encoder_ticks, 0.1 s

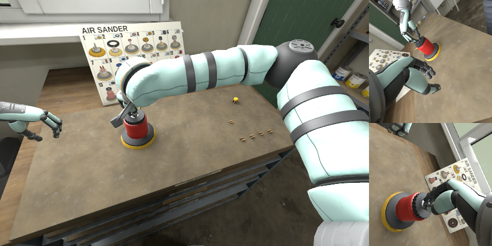R joints 107 48 -82 109 82 -83 88, 557 -28 136, 12 -13 -98, 90 42 6, 3, tips 12 31 104, 20 46 105, 5 48 105. L joints 71 66 -43 93 133 -87 -16, 549 200 120, 0 0 -100, -17 99 0, 24, tips 13 -21 105, 20 -58 105, 6 -57 105. Torso joints 166. Base. Head -21 36. Camera 195 -31 477, 60 -29 -74, -35 -93 8
3262,2600,1112,3287,2976,1106,3053,3,12,31,104,20,46,105,5,48,105,2856,2796,1555,3104,3556,1062,1861,24,13,-21,105,20,-58,105,6,-57,105,166,0,0,2048,1808,2453

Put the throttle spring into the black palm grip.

3226,2634,1143,3288,2971,1177,3023,0,12,33,104,19,45,104,5,46,105,2856,2796,1555,3104,3556,1061,1862,23,13,-21,104,20,-57,105,6,-57,105,165,0,0,2048,1808,2453
